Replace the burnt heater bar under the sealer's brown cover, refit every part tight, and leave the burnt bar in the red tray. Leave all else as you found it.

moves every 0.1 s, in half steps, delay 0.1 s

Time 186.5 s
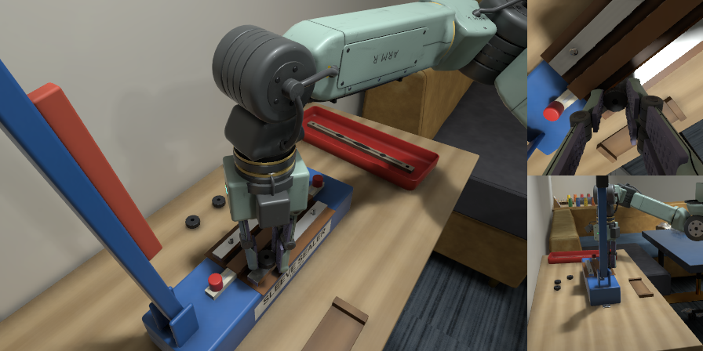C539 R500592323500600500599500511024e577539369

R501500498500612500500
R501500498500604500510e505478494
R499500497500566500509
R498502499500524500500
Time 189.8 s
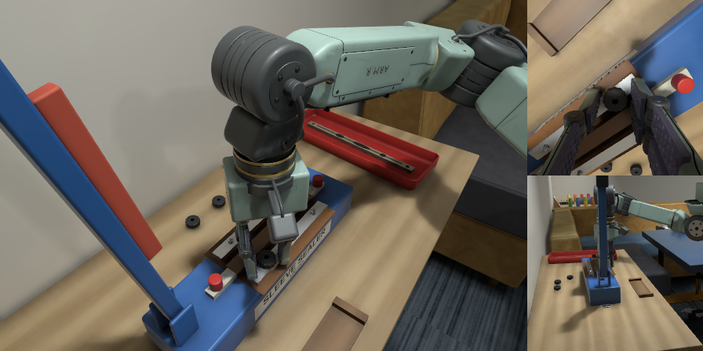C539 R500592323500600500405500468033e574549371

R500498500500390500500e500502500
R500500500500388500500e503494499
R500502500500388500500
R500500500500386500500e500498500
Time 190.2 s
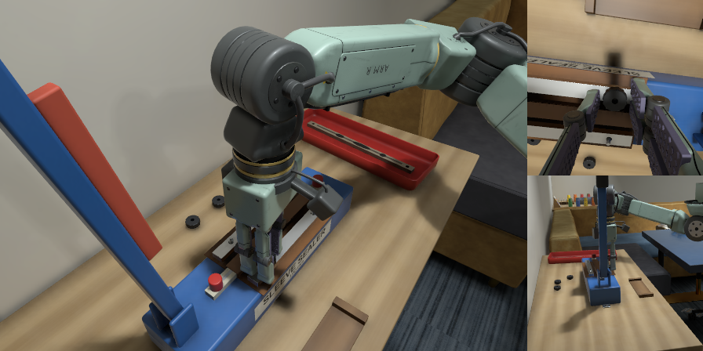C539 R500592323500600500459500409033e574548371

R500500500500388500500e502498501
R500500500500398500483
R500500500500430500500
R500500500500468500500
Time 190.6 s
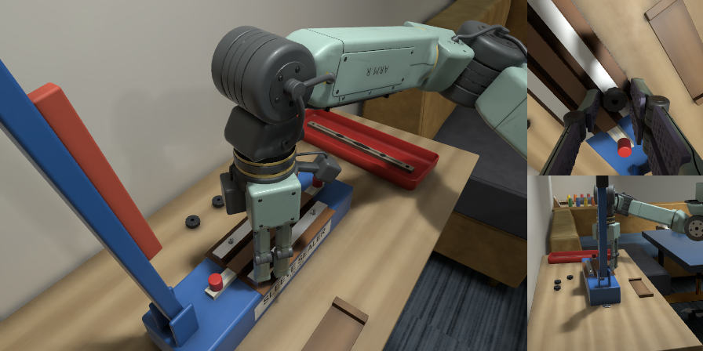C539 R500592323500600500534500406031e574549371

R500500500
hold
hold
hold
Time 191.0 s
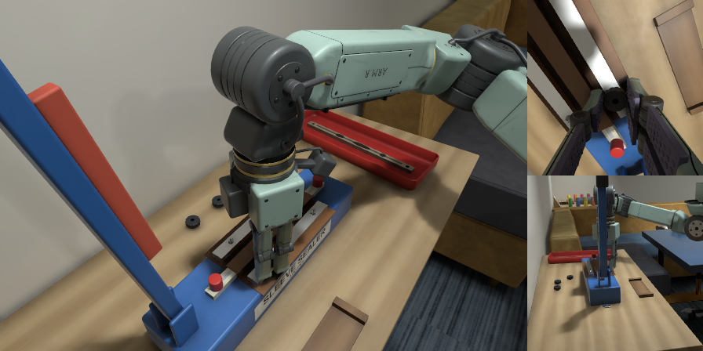C539 R500592323500600500541500409024e573550371

hold
R500500500500546500500
R500500500500592500500
R500500500500612500500e514460493
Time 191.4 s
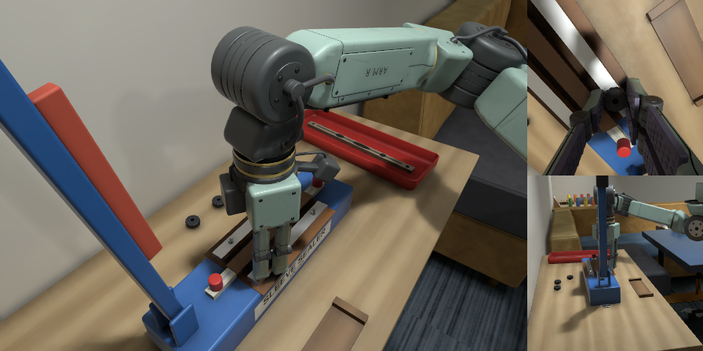C539 R500592323500600500519500402024e574549371

R500500500500612500500
R501500498500614500500
R501500498500612500500
R500500500500612500500e505480494
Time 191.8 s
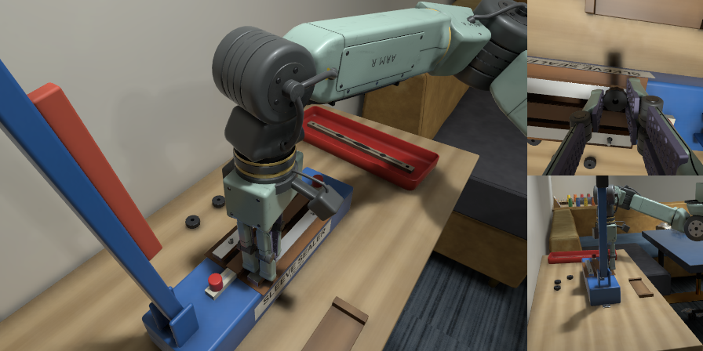C539 R500592323500600500440500420024e577541369

R498500499500612500500e501494498
R498500499500614500500e497504501
R498500499500614500500e499504502
R498500499500612500500e497504501
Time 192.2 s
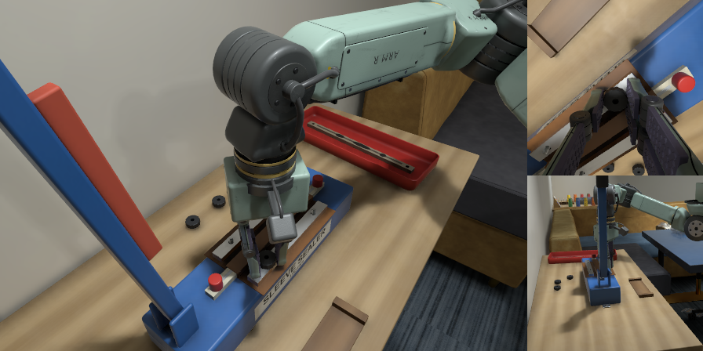C539 R500592323500600500400500491024e577539369

R498500499500612500500e499504502
R498500499500612500500
R498500499498614499500e500500500
R498500499498614499500
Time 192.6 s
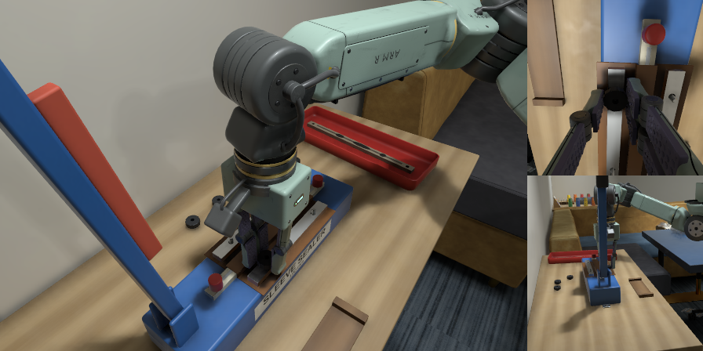C539 R500592323500600500426500567024e577538369

R498500499500612500500e497506501
R498500499500612500500e499504502
R498500499500612500500e497510503
R500500500500614500500
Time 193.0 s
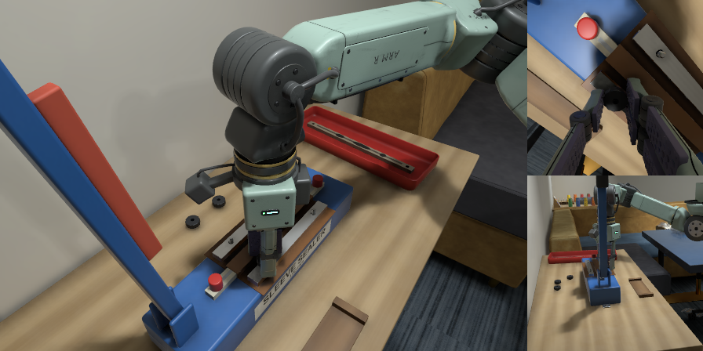C539 R500592323500600500499500600024e577538369

R500500500498616499500e500500500
R500500500498614499500e499504502
R500500500500612500500e498508504
R500500500500614500500e499506502
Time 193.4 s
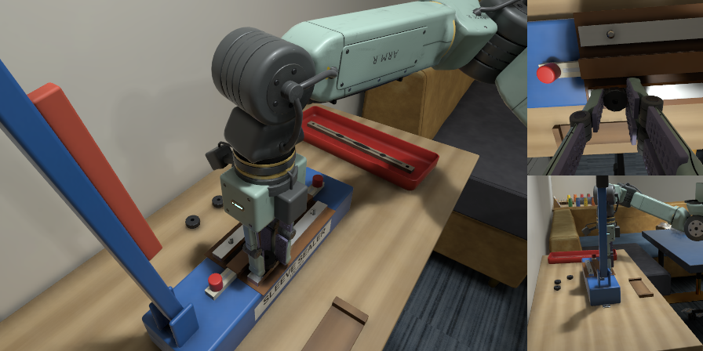C539 R500592323500600500574500568024e577538369

R500500500500614500500e499506502
R500500500500612500500e500502500
R500500500500614500500
R500500500500616500500
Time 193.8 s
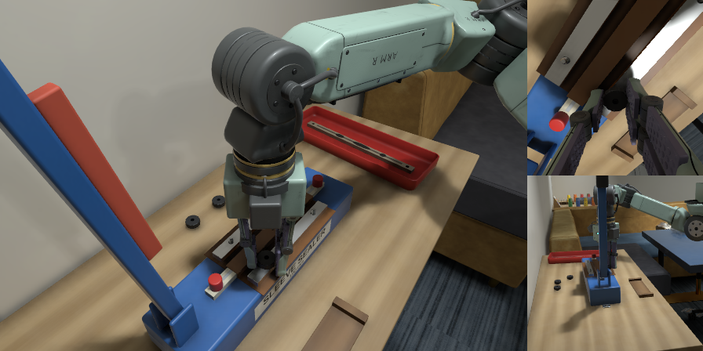C539 R500592323500600500599500490024e577539369

R500500500500604500510e508476493
R500500500500566500509
hold
R500500500500504500500
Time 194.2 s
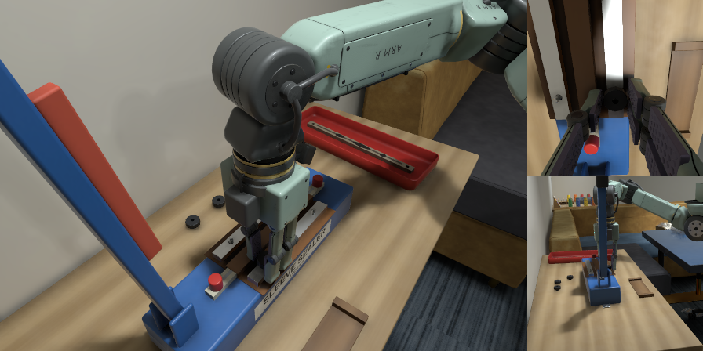C539 R500593323500600500576500435032e578534367

hold
hold
R500500500500456500500e494522508
R500500500500414500500
R500502500500398500500
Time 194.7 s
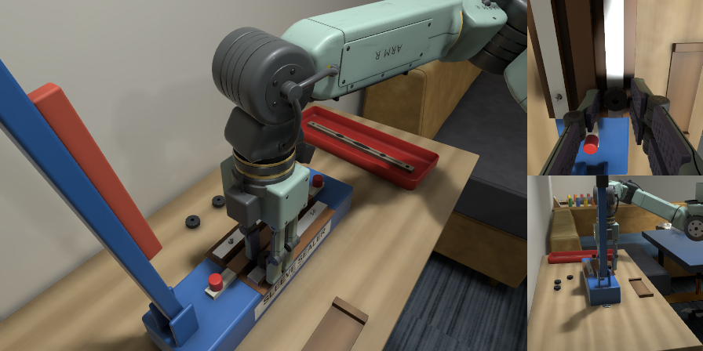C539 R500592323500600500583500444033e578536368

R500500500500396500500
R500500500500396500500
R500500500500398500500e490538508
R500500500500398500500
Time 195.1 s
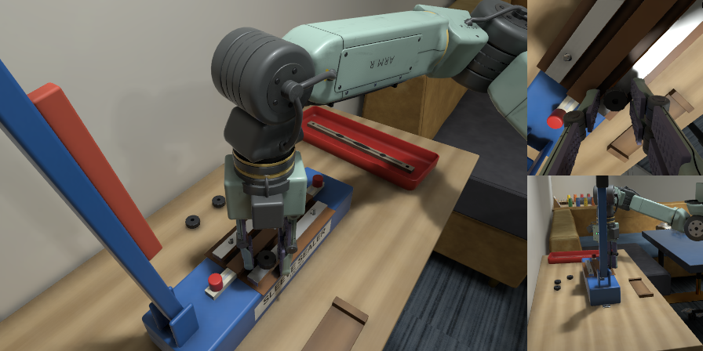C539 R500593323500600500599500517033e576543370

R500500500500396500500
R500500500499396502500e502500501
R500500500499396502500
R502500501500396500500e503492499
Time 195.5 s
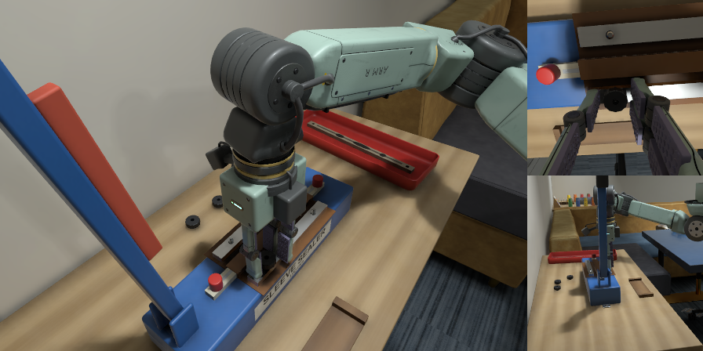C539 R500593323500600500560500580033e574548371

R500500500500396500500e503492499
R500500500502396501500
R500500500500398500500e499504502
R500500500500396500500e502498501
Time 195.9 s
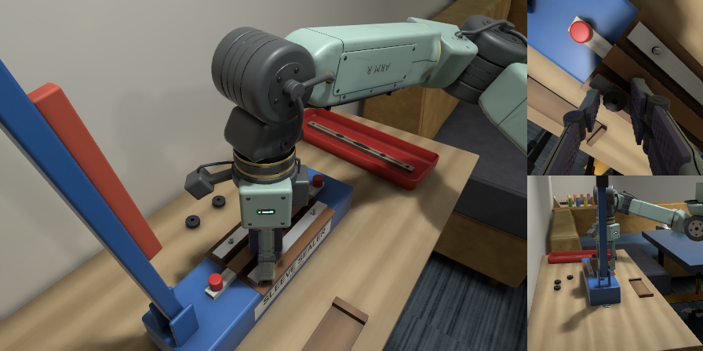C539 R500592323500600500488500599033e574548371

R500500500500396500500
R502500501500396500500e503496499
R500500500500394500500e504494500
R500498500500398500500
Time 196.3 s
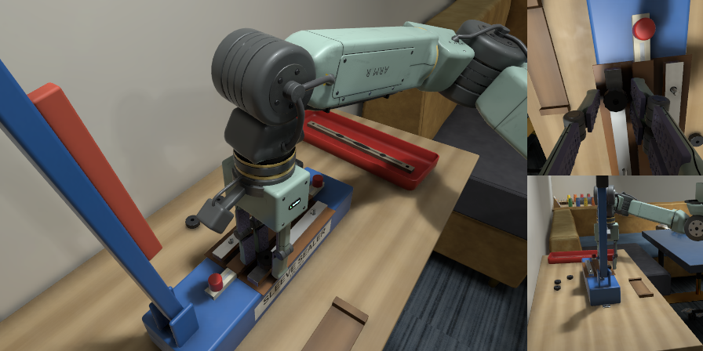C539 R500593323500600500422500563033e574548371

R500500500500402500483e502498501
R499502502500436500500e507484499
R500500500500470500500
hold
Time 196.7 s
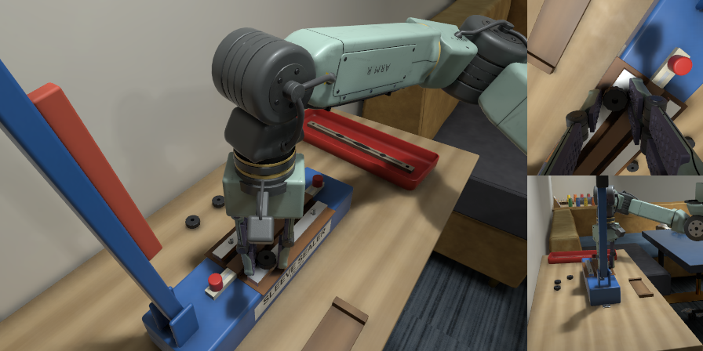C539 R500593323500600500400500503026e575547371

hold
R501500498500540500500
R500500500500582500500
R500500500500600500500
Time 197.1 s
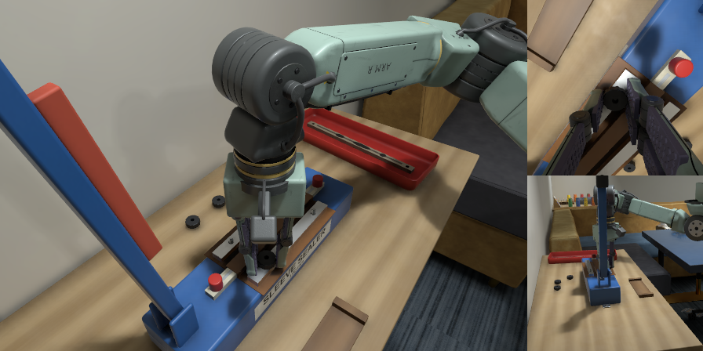C539 R500593323500600500401500510024e575546371

R500500500500602500500
R500500500500602500500
R498500499500602500500e503490497
R498500499500600500500e501498498
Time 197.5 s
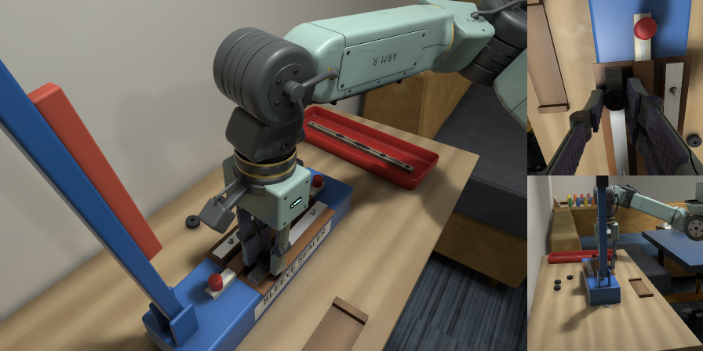C539 R500593323500600500434500575024e577539369

R498500499500602500500e499504502
R497500501500602500500e499504502
R499500502500600500500e500498500
R499500502500600500500e499506502
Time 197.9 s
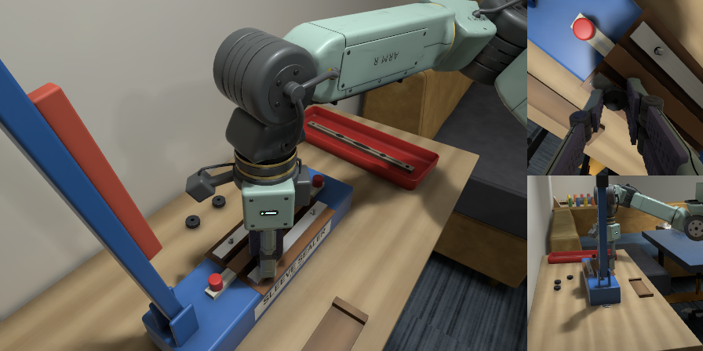C539 R500593323500600500503500600024e577539369

R499500502500602500500
R499500502500602500500e501496498
R499500502500604500500e502500501
R499500502500602500500e502500501
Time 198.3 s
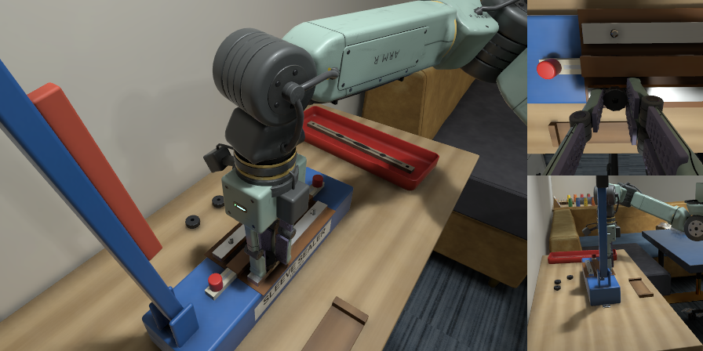C539 R500593323500600500569500572024e577538369

R499502502500604500500e499506502
R502502501500602500500
R502502501500596500500e503492497
R502500501501562498500
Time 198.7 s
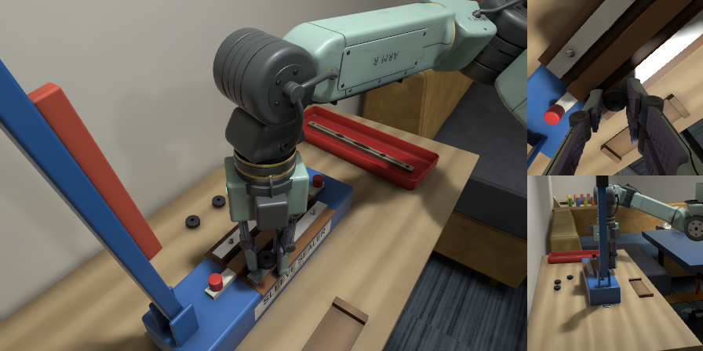C539 R500593323500600500600500506025e578538369

hold
hold
R501500498498504499500
hold
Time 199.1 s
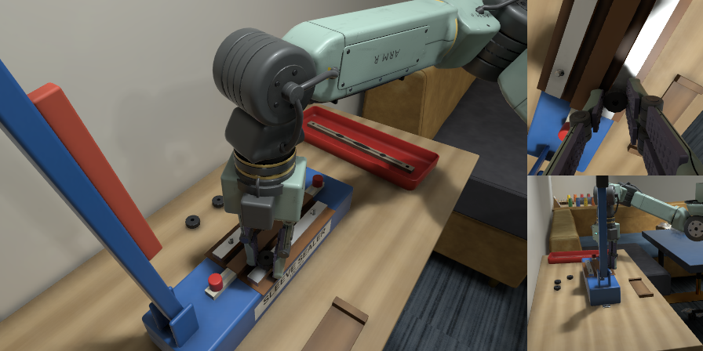C539 R500593323500600500598500480024e578538368

hold
R501500498500544500500e503490497
R501500498500582500500
R502500501500562500500
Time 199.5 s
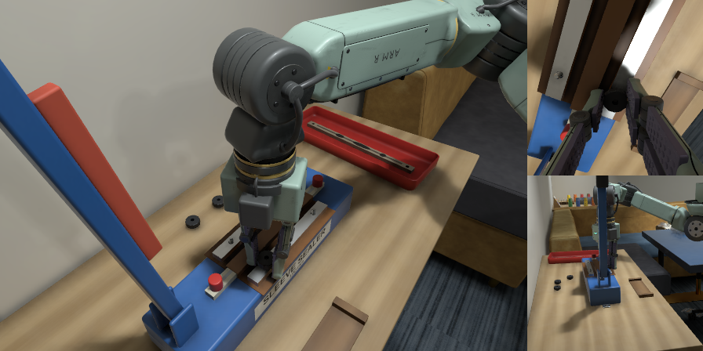C539 R500593323500600500594500467025e578537368

R502500501500524500500
hold
hold
R500500500501502498515
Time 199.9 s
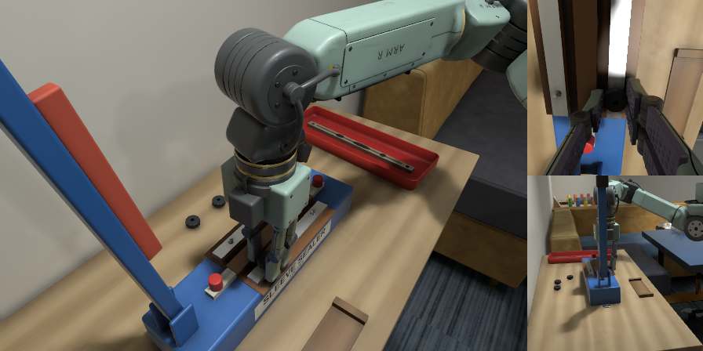C539 R500593323500600500582500443024e579534367

hold
hold
R500500500
hold
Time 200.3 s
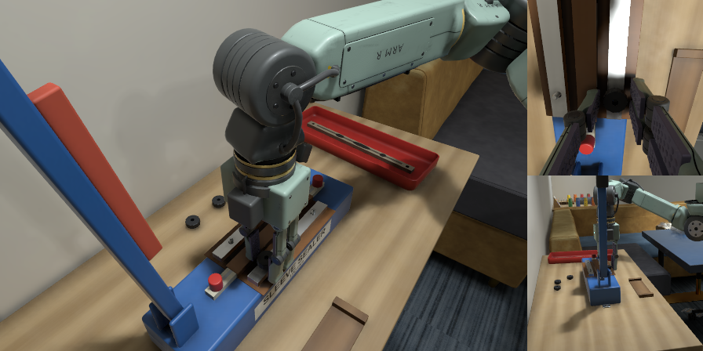C539 R500593323500600500582500442037e579534367

hold
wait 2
R500484500
R498466504
R491460520
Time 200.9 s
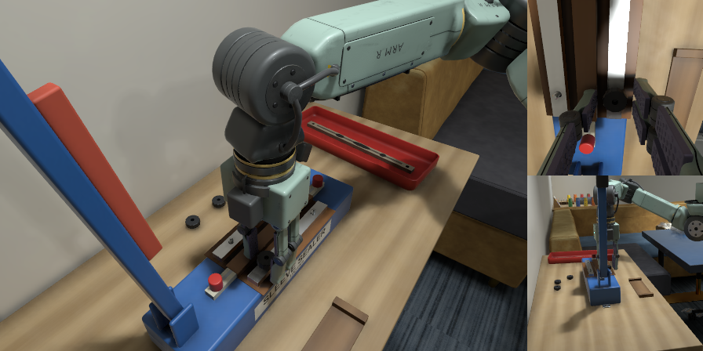C539 R500592323500600500582500442039e579533367

R480464544
R466480570
R456494590
R454502600e483526508
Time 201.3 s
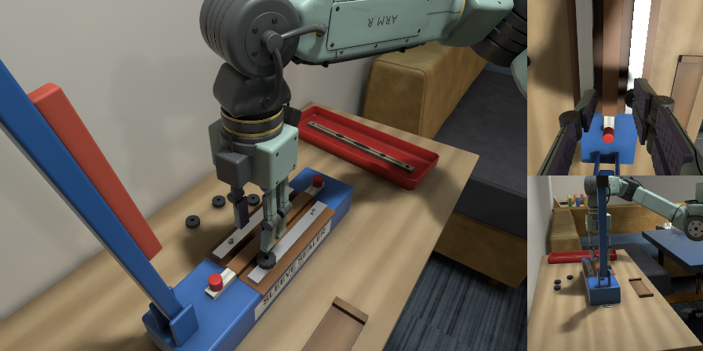C539 R496584332500600500582500442039e579532366

R453502602499500502500
R451502603
R451504603
R455518594502502501500
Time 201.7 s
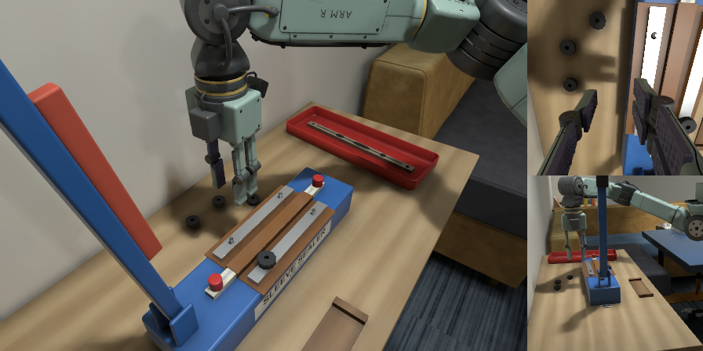C539 R486584353500600499582499442039e574537367

R463536580
R476566553
R487588523
R495578506
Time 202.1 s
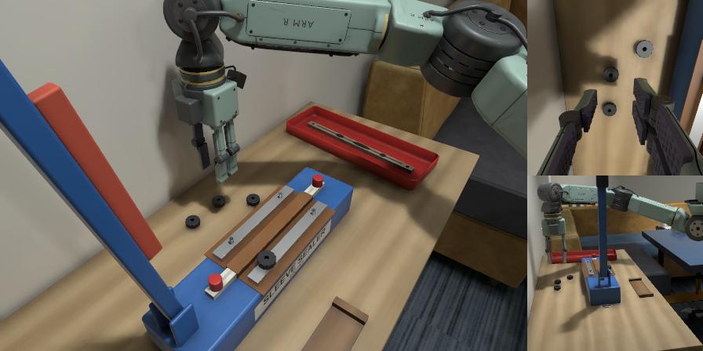C539 R478592369500600499581499442039e567543366

R499552502
R501524498
R500508500
hold
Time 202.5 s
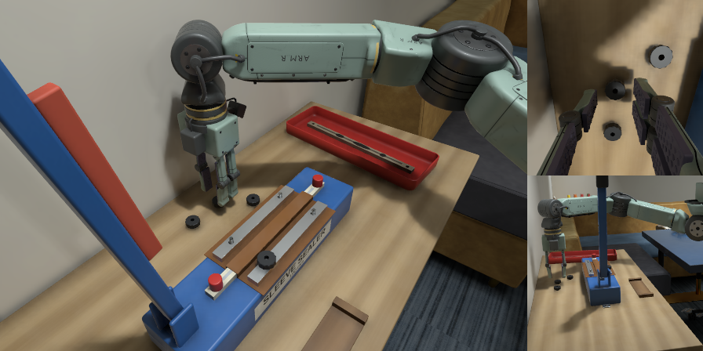C539 R477604370500600499581500442039e567548368

hold
R500512500
R500524500
R500528500
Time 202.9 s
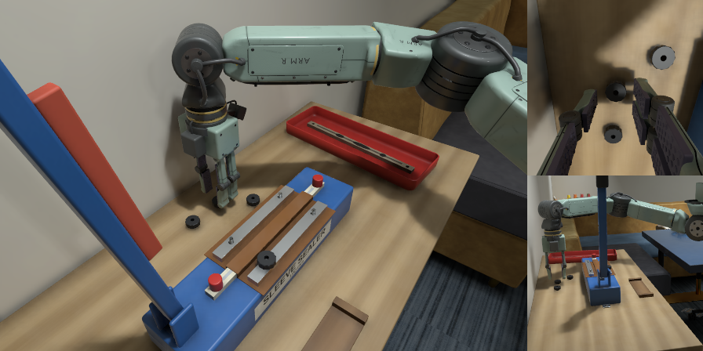C539 R477606370500600500581500442039e567549368

R501526498500500500477
R501516498
R500508500
hold
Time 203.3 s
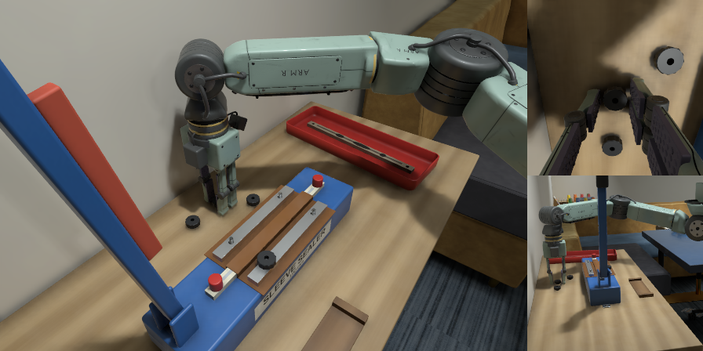C539 R477610370500600500581500442028e568551369

hold
hold
hold
R500490500
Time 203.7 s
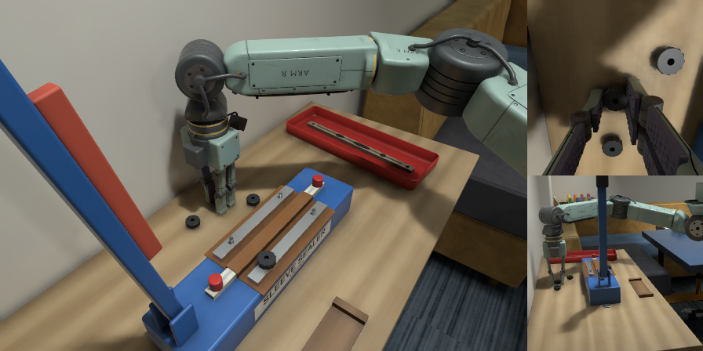C539 R477610370500600500581500442024e568551369

R500476500
R500450500
R500430500
R500422500
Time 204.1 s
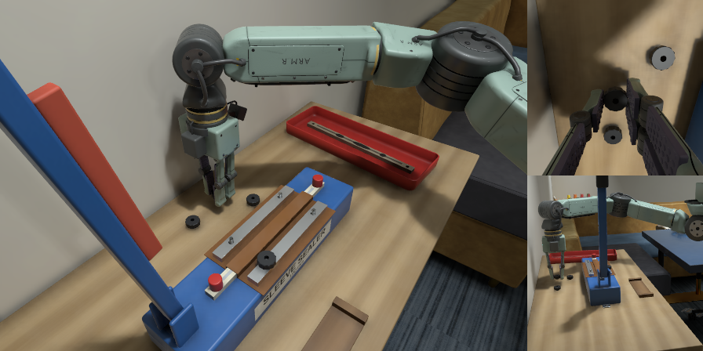C539 R477603370500600500581500442024e568549368

R498428499
R498446499
R500464500
hold
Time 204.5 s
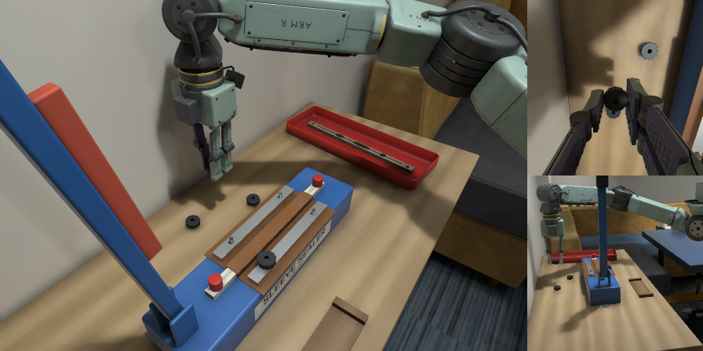C539 R477589370500600500581500442024e567542365

R500496500
hold
hold
R500498500500484500500
R500496500500466500500
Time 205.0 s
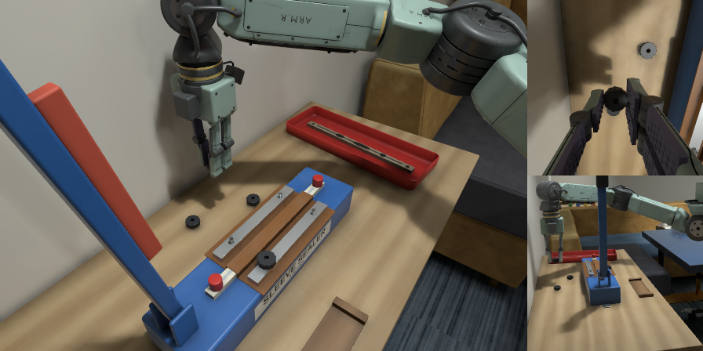C539 R477588370500600500582500442024e566541365

R500492500500460500500
R500490500500460500500
R500488500500460500500
R503486499500460500500
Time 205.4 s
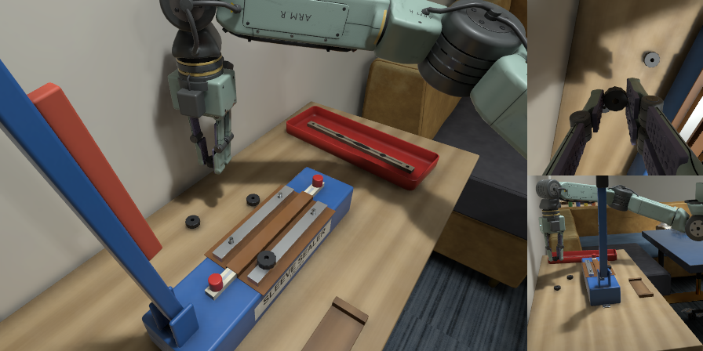C539 R477586370500600499595500469024e566541365

R505490498502462501500
R509494495502462501500
R514498493500460500500
R519500493498462499500
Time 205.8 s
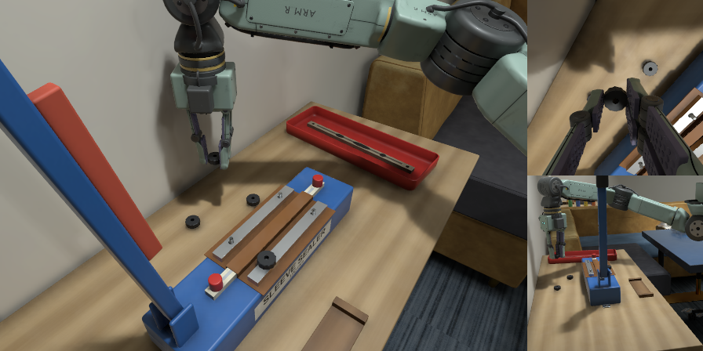C539 R479584369500600500600500498024e567541365

R522500490500462500500
R524498487500462500500e523508513
R528498487500460500500
R531500486498462499500
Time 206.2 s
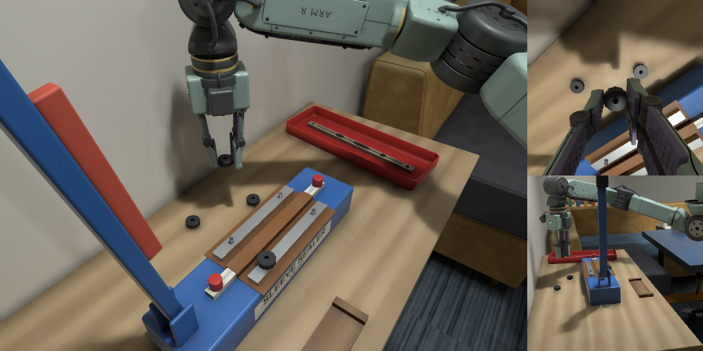C539 R483584367500600500596500526024e572542368

R534502485498462499500
R532500484500460500500
R531500486500460500500
R534500485499460497500
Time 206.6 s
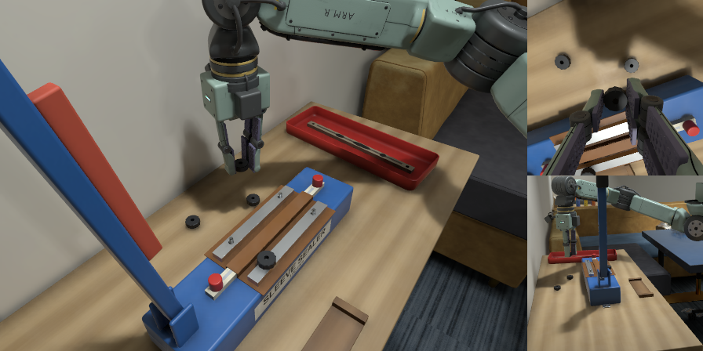C539 R490584364499600500585500553024e578543370

R534500485499462497500
R532500484500462500500
R531500486500462500500
R531500486500460500500
